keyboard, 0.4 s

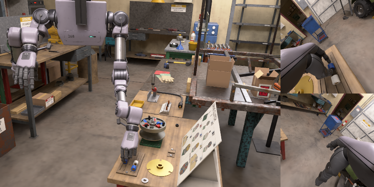R -474 378 1069, 0 100 0, 14 0 -99, 96, tips 15 -12 123, 26 105 124, 5 106 125, -16 106 122, -40 102 103. L -41 740 1023, 0 100 0, 19 0 98, 9, tips 15 -29 125, 22 -63 126, 5 -43 74, -11 -40 66, -27 -38 60. Base. Camera 778, 1 36 93, 100 -4 0

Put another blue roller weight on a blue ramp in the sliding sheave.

L> f4 x9 thumb 0 -6 -2 index 0 5 -2
